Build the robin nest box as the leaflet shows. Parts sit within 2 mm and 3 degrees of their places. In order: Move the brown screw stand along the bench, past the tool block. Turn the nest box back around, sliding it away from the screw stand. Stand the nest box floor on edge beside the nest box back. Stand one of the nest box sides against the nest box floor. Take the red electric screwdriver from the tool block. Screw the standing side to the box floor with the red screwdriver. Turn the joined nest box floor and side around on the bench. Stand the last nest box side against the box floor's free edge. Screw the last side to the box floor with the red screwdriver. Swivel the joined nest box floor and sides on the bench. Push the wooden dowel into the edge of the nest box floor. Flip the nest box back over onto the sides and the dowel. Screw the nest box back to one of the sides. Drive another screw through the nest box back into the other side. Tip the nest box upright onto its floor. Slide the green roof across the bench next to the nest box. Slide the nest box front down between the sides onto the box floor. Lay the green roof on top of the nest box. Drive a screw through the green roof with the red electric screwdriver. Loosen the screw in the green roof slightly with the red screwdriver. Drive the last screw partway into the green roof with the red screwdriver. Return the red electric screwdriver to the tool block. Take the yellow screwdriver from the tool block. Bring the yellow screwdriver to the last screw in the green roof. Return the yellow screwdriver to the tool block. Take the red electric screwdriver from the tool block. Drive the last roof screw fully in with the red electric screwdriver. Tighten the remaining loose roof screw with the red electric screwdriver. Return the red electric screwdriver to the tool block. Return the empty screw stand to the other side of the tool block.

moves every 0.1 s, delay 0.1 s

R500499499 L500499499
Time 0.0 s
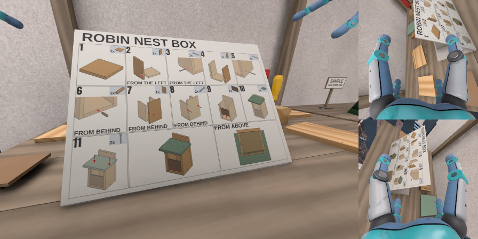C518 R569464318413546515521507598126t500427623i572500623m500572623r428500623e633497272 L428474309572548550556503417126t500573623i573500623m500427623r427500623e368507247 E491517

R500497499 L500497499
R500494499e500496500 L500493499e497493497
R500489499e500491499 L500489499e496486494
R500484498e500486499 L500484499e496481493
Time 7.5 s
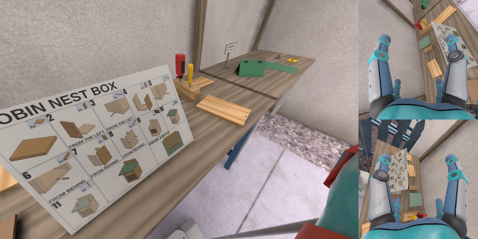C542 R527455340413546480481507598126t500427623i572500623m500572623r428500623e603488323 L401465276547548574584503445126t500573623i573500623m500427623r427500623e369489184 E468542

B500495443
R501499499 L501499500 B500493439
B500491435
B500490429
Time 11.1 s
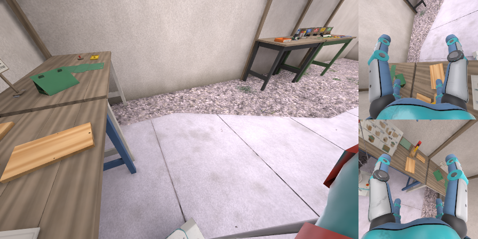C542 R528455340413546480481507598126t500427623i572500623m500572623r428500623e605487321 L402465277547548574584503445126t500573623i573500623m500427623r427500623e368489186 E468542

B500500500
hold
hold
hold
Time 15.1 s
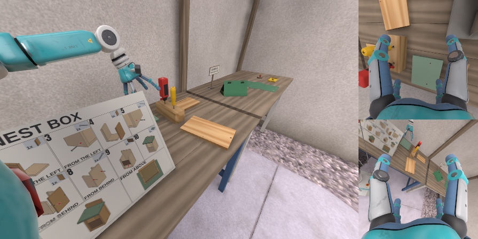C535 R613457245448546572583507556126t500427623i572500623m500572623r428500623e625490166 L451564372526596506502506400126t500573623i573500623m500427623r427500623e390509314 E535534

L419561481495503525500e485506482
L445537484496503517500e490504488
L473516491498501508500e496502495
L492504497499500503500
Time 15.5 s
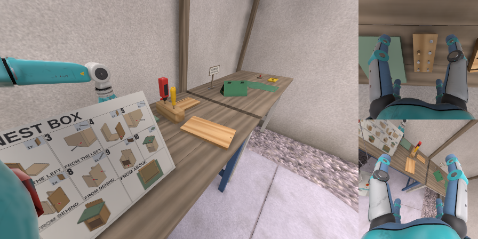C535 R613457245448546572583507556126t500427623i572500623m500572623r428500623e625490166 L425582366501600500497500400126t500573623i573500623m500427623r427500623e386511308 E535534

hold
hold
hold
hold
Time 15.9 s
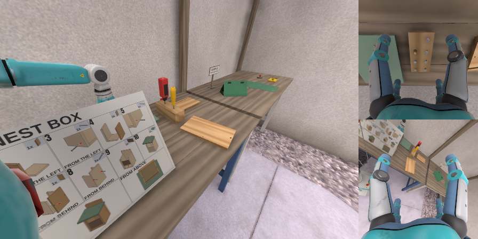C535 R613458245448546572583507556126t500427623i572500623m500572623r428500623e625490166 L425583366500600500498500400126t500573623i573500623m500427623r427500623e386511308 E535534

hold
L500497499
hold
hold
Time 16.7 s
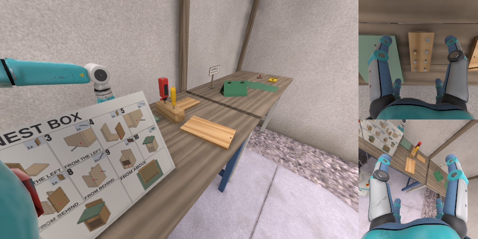C535 R613458245448546572583507556126t500427623i572500623m500572623r428500623e625490166 L425582366500600500498500400118t500566624i566500624m500434624r434500624e385511308 E535534

Lt500499499i497500499m500503499r503500499
Lt500504498
Lt500507497i510500496m500490496r490500496
Lt500500499i504500498m500496498r496500498
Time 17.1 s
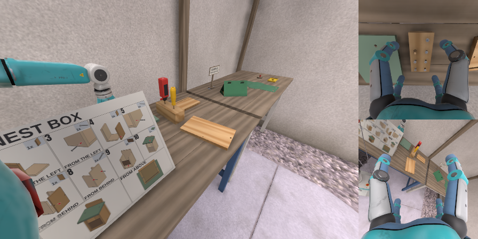C535 R613458245448546572583507556126t500427623i572500623m500572623r428500623e625490166 L425582366500600500498500400109t500563624i560500624m500440624r440500624e385511308 E535534

Lt500480501i472500499m500528499r528500499
Lt500498500i501500500m500499500r499500500
Li505500499m500495499r495500499
hold
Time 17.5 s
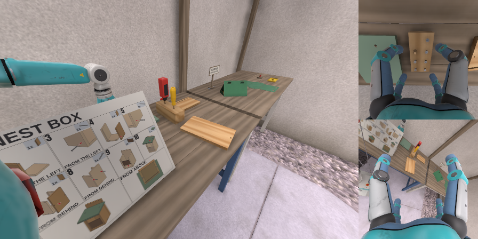C535 R613458245448546572583507556126t500427623i572500623m500572623r428500623e625490166 L425582366500600500498500400098t500557624i554500624m500446624r446500624e386511308 E535534

hold
hold
hold
hold
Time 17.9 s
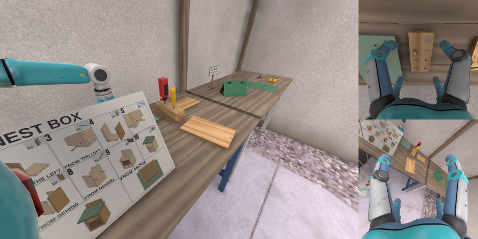C535 R613458245448546572583507556126t500427623i572500623m500572623r428500623e625490166 L425582366500600500498500400107t500560623i560500623m500440623r440500623e386511308 E535534

hold
hold
L498505499
L497512499
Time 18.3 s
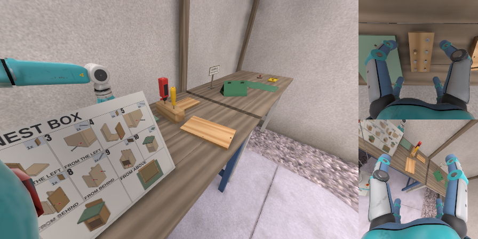C535 R613458245448546572583507556126t500427623i572500623m500572623r428500623e625490166 L425583366500600500498500400107t500560623i560500623m500440623r440500623e386511308 E535534

L496518499
L496521500
L497522500501500500500
L498520499
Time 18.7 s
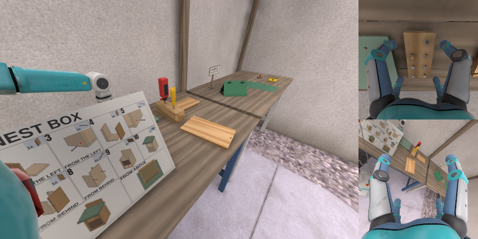C535 R613458245448546572583507556126t500427623i572500623m500572623r428500623e625490166 L424591366500600500498500400107t500560623i560500623m500440623r440500623e387514308 E535534

L498514499
L499508499
hold
L500500500
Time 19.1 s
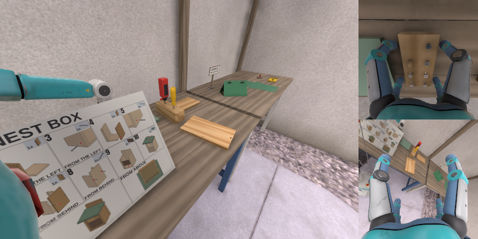C535 R613458245448546572583507556126t500427623i572500623m500572623r428500623e625490166 L423597366500600500497500400107t500560623i560500623m500440623r440500623e389517307 E535534

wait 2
Lt500494500i495500500m500505500r505500500
Li494500500m500506500r506500500
hold
Li494500500m500506500r506500500
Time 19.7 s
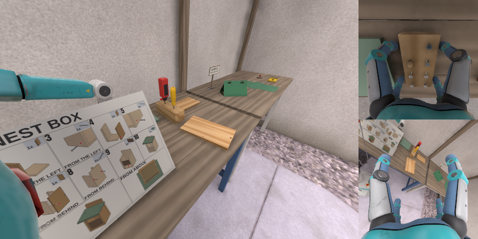C535 R613458245448546572583507556126t500427623i572500623m500572623r428500623e625490166 L423597366500600500498500400100t500556623i557500623m500443623r443500623e390517307 E535534

Li494500500m500506500r506500500
Lt500499500i494500500m500506500r506500500
Lt500497499i494500500m500506500r501500500
Lt500496499i494500500m500506500r499500500
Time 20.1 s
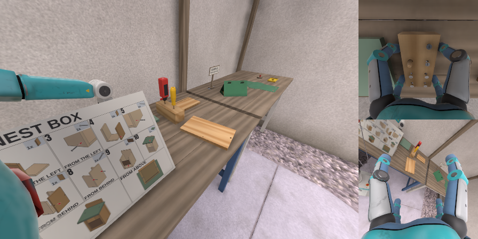C535 R613458245448546572583507556126t500427623i572500623m500572623r428500623e625490166 L423597366500600500498500400091t500554623i550500623m500450623r449500623e390517307 E535534

Lt500496500i499500500m500500501
Li495500500m500506500r507500500
Lt500490500i484500499m500516499r519500499
Lt500483499i474500496m500527495r528500496
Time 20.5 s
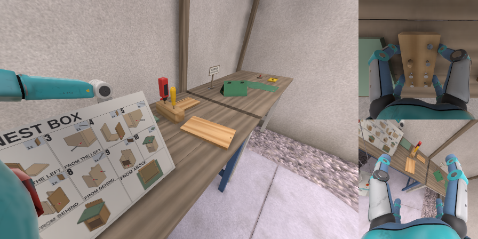C535 R613458245448546572583507556126t500427623i572500623m500572623r428500623e625490166 L423597366500600500498500400087t500552623i548500623m500452623r449500623e390517307 E535534

Lt500481498i472500494m500528494r529500495
hold
hold
Li474500495
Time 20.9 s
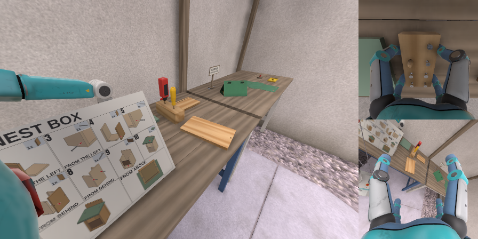C535 R613458245448546572583507556126t500427623i572500623m500572623r428500623e625490166 L423597366500600500498500400083t500550623i546500623m500454623r451500623e390517307 E535534

hold
L500498499
L500495499
L500490500
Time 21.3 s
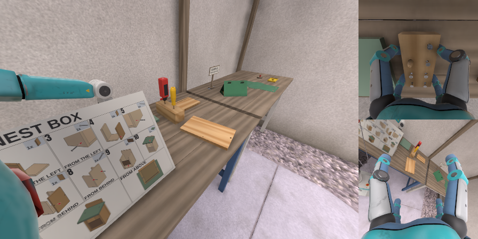C535 R613458245448546572583507556126t500427623i572500623m500572623r428500623e625490166 L423597366500600500498500400083t500550623i546500623m500454623r451500623e389517307 E535534

L500483500
L499478499e493493499
L500472499e491491499
L500468500
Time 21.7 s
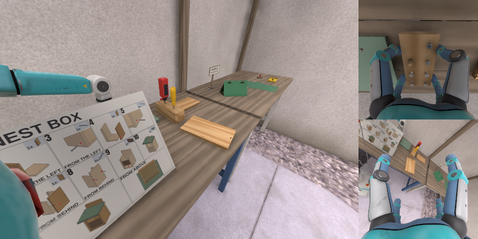C535 R613458245448546572583507556126t500427623i572500623m500572623r428500623e625490166 L423591366500600500498500400082t500550623i545500623m500454623r451500623e387514307 E535534

L500470500500501500500
L500475499
L500482499
L500487500
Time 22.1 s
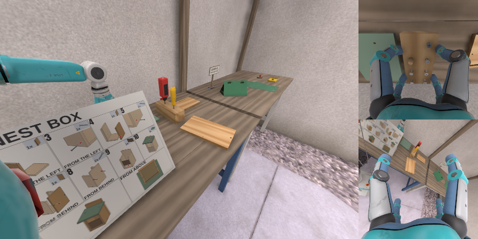C535 R613457245448546572583507556126t500427623i572500623m500572623r428500623e625490166 L423578366500600501497501400082t500550623i545500623m500454623r451500623e383508308 E535534

hold
Lm499526495
L500498499
hold
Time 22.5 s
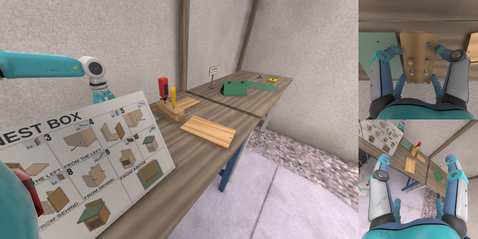C535 R613457245448546572583507556126t500427623i572500623m500572623r428500623e625490166 L423576366500600500497500400082t500550623i545500623m500454623r451500623e383507308 E535534

Lm499526495 E498500
Lm499526495 E485504
Lm499526495 E461512
Lm499526495 E429523
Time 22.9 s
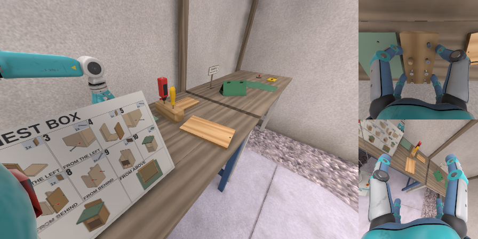C535 R612457248446546570581507558126t500427623i572500623m500572623r428500623e627490170 L419576364500600500500500400082t500550623i545500623m500454623r451500623e380507304 E533534

Lm498526495 E398533
Lm498526495 E371542
Lm498526495 E353547
L500498499500500499500m498526495 E343550
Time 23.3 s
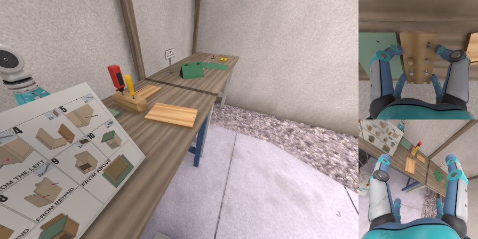C543 R593454295421546541549507587126t500427623i572500623m500572623r428500623e639487231 L369573318500600500542500409082t500550623i545500623m500454623r451500623e359503248 E508543

Lm498526495 E344550
Lm498526495 E355547
Lm498526495 E375541
Lm498526495 E402532
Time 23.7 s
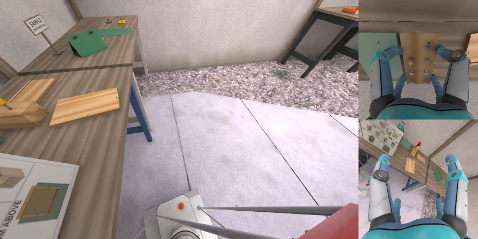C555 R533450341413546484486507599126t500427623i572500623m500572623r428500623e609483319 L342569223500600501589500454082t500550623i545500623m500454623r451500623e376499161 E471555

Lm498526495 E436521
Lm498526495
Lm498526495
Lm498526495
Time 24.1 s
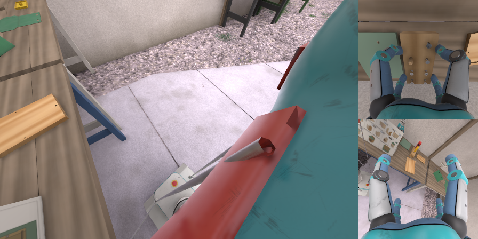C560 R501448348420546461459507591126t500427623i572500623m500572623r428500623e581481347 L350567181500600501598500480082t500550623i545500623m500454623r451500623e401498131 E455560

Lm498526495
Li474501495m498526495
Li474501495m498526495
Li474501495m498526495
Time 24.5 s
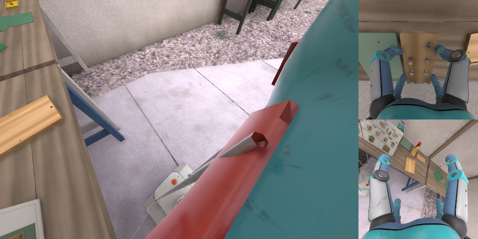C561 R500448348421546460458507591126t500427623i572500623m500572623r428500623e580481348 L351567180500600501598500481082t500550623i545500623m500454623r451500623e401498130 E454560

L500495500i474501495m498526495r528501496
L500490500i474501495m497526495r528501496
L500482500i474501495m497526495r528501496
L501473499i474501495m497526495
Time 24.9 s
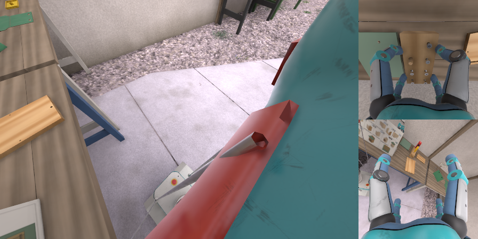C561 R500448348421546460458507591126t500427623i572500623m500572623r428500623e580481348 L351565180500600501598500481082t500550623i545500623m500454623r451500623e401496129 E454560

L501463499i474501494m497526495r528501495e497484494
L501456500i474501494m497526495r528501495e497482494
L501452500i474501494m497526495r528501495
L500449500i475501495m497526495r528501495
